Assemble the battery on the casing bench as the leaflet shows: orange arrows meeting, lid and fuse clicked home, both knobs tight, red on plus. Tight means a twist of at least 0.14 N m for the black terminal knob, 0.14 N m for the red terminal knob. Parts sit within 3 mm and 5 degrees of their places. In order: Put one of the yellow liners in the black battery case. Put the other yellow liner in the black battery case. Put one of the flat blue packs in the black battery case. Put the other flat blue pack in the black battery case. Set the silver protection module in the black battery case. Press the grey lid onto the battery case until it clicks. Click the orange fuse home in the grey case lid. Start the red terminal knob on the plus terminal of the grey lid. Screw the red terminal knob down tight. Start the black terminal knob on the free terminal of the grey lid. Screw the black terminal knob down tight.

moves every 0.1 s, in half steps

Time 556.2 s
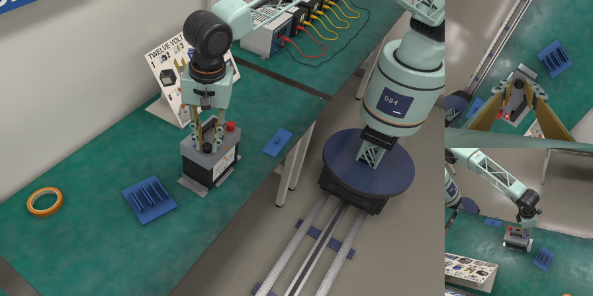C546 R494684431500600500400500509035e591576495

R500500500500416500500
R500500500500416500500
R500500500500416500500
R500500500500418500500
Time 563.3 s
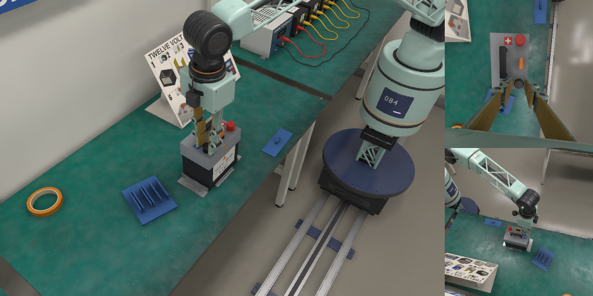C546 R494684431500600500574500432037e591576494

R500500500500490500500
R500500500500460500500
R500502500500432500500
R500502500500418500500
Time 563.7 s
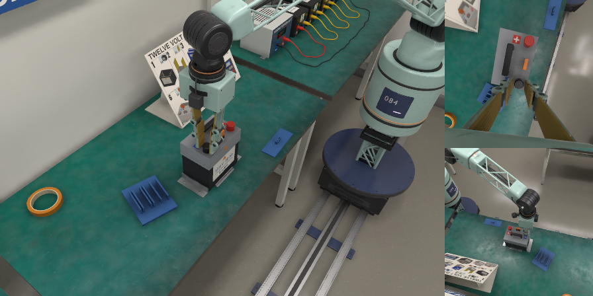C546 R494684431500600500589500454035e591576494

R500502500500418500485
R500500500500438500500
R500498500500470500500
hold
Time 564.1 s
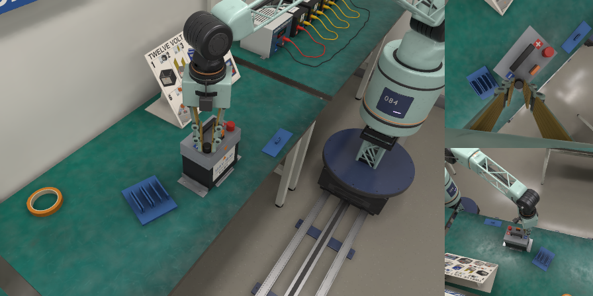C546 R494685431500600500600500496026e591576494

hold
R500498500500508500500
R500498500500522500500
R500498500500532500500
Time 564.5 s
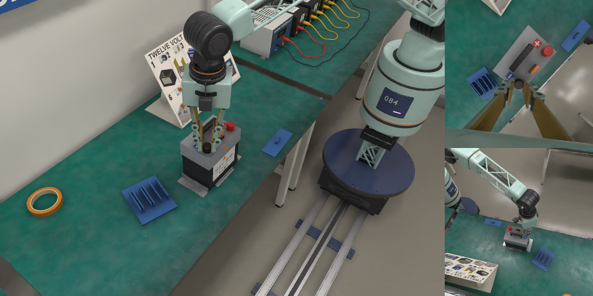C546 R494685431500600500599500490025e591576494

R500498500500534500500
R500498500500534500500
R500498500500536500504
R500500500500536500500
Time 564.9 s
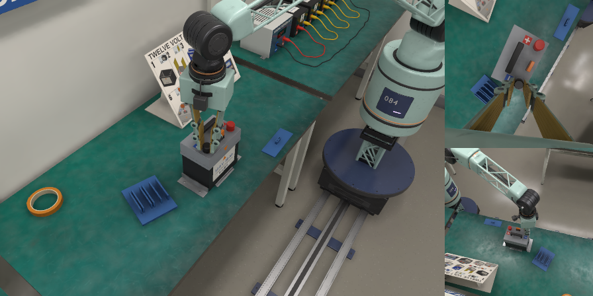C546 R494685431500600500594500467027e591576494

R500500500500536500500
R500500500500534500500
R502500500500534500500
R502500500500526500500
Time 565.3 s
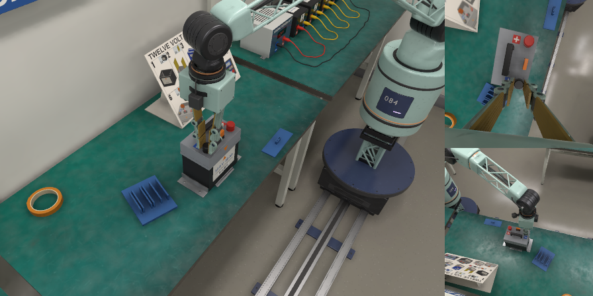C546 R494685431500600500583500445027e591576494

hold
R500500500500504500500
hold
R500500500500502500510
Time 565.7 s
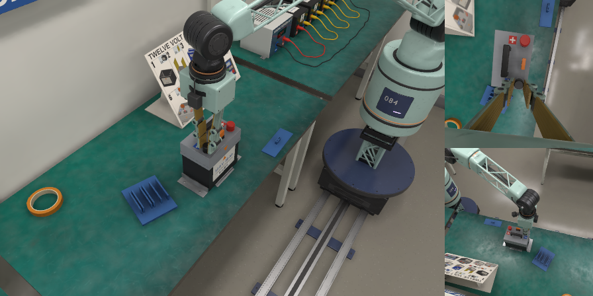C546 R494685431500600500580500440027e591576494

hold
R500500500500500500500
hold
hold
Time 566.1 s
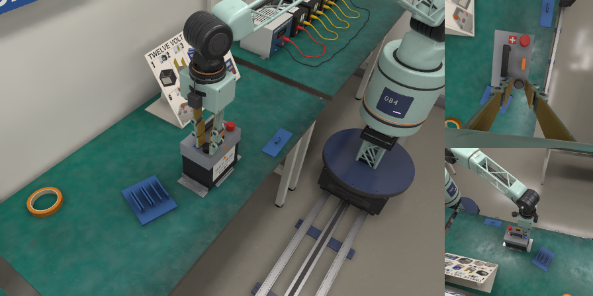C546 R494685431500600500580500440037e591576494

R500488500
R498468498
R498440498500500502500
R498416498
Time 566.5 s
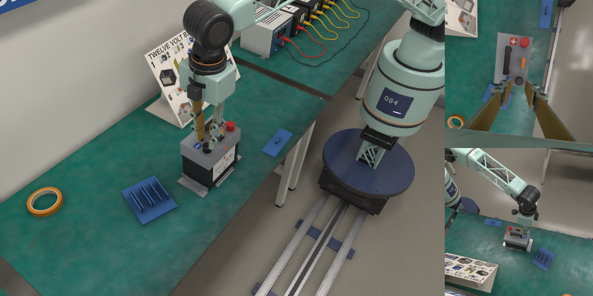C546 R494676431499600500580501440037e592574495

R498408500
R500422500
R502448502500500498500
R504466502
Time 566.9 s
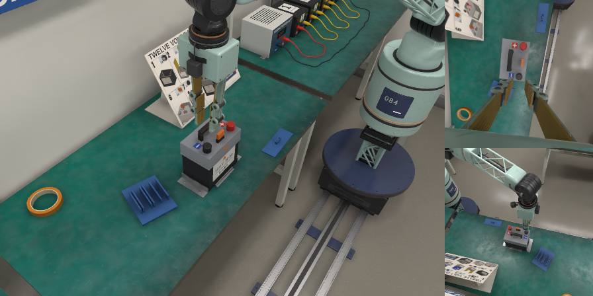C546 R494661431499600500580501440037e593571496

R502484502
R502494500502500498500
hold
R500502500
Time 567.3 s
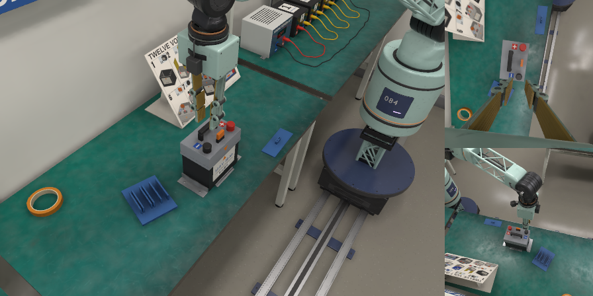C546 R494660431500600501580501440037e593571496

hold
hold
hold
hold
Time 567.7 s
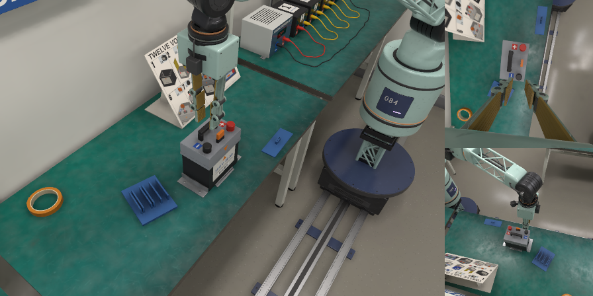C546 R494660431500600501580501440037e593572496

hold
hold
hold
hold
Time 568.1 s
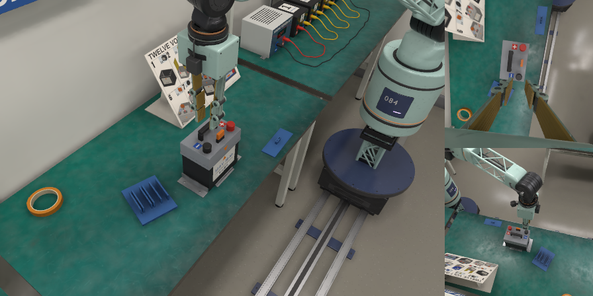C546 R494660431500600501580501440037e593572496

done
